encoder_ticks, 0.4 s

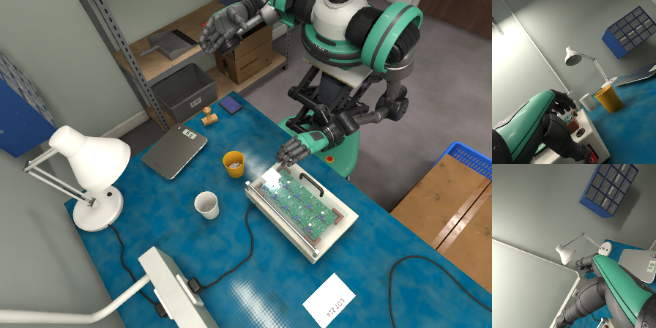R joints 73 30 -31 136 18 -86 144, 535 -50 428, 63 77 9, 77 -60 -21, 96, tips 15 -12 123, 21 106 124, 4 106 125, -13 107 122, -28 104 102. L joints -1 13 5 137 30 -37 -12, 530 187 86, 69 -20 -69, -67 18 -72, 77, tips 15 4 124, 21 -86 125, 4 -90 125, -12 -88 122, -28 -88 110. Torso joints 137. Camera 903 484 831, -30 -43 -85, -73 68 -9
2880,2384,1696,3594,2250,1072,3688,96,15,-12,123,21,106,124,4,106,125,-13,107,122,-28,104,102,2034,2193,2101,3602,2391,1624,1911,77,15,4,124,21,-86,125,4,-90,125,-12,-88,122,-28,-88,110,137

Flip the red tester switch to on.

2877,2385,1697,3592,2250,1075,3688,96,15,-12,123,21,106,124,4,106,125,-13,107,122,-28,104,102,2047,2190,2094,3590,2388,1634,1909,62,15,-11,125,21,-86,125,4,-90,125,-12,-87,122,-28,-88,110,137
